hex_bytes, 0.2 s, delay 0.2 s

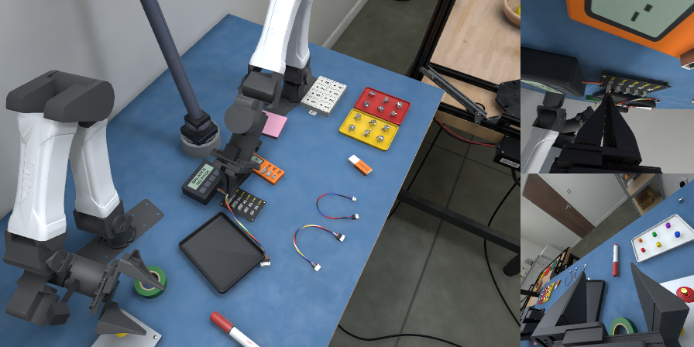R -180 672 210, 92 32 -23, -37 51 -78, 75. L -62 768 501, -37 67 -64, 86 0 -51, 3. Camera 800, 1 81 59, 100 -1 0

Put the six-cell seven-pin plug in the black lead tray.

8008008008008008000003CF8487277D556686AFFF
